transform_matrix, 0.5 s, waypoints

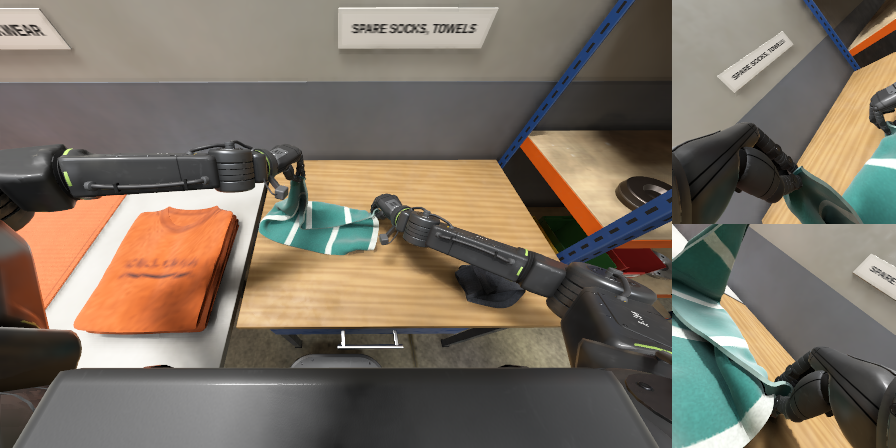R 558 -126 847, 38 16 -91, 84 35 41, 0, tips 13 32 104, 22 43 106, 5 43 105, -8 36 47, -18 35 43. L 552 91 1012, 33 -18 -93, -81 45 -37, 0, tips 16 -26 105, 20 -40 105, 5 -37 104, -9 -36 47, -19 -35 43. Base. Head 0 55. Camera 126 0 1403, 57 0 -82, 0 -100 0
right matrix: -0.379 0.843 0.381 0.558 0.926 0.345 0.155 -0.126 -0.001 0.412 -0.911 0.847; gripper: 0.000; thumb: 0.013 0.032 0.104; index: 0.022 0.043 0.106; middle: 0.005 0.043 0.105; ring: -0.008 0.036 0.047; little: -0.018 0.035 0.043
left matrix: -0.488 -0.810 0.325 0.552 -0.873 0.455 -0.178 0.091 -0.004 -0.371 -0.929 1.012; gripper: 0.000; thumb: 0.016 -0.026 0.105; index: 0.020 -0.040 0.105; middle: 0.005 -0.037 0.104; ring: -0.009 -0.036 0.047; little: -0.019 -0.035 0.043
base: 0.000 0.000 0.000
head: 0.000 0.960

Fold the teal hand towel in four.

right matrix: -0.373 0.845 0.384 0.558 0.928 0.341 0.152 -0.127 -0.003 0.413 -0.911 0.847; gripper: 0.015; thumb: 0.013 0.026 0.105; index: 0.020 0.054 0.105; middle: 0.005 0.052 0.105; ring: -0.008 0.034 0.053; little: -0.018 0.034 0.047
left thumb: 0.015 -0.050 0.095; index: 0.015 -0.028 0.099; middle: 0.003 -0.029 0.099; little: -0.018 -0.035 0.043
base: 0.000 0.000 0.001
head: -0.003 0.959
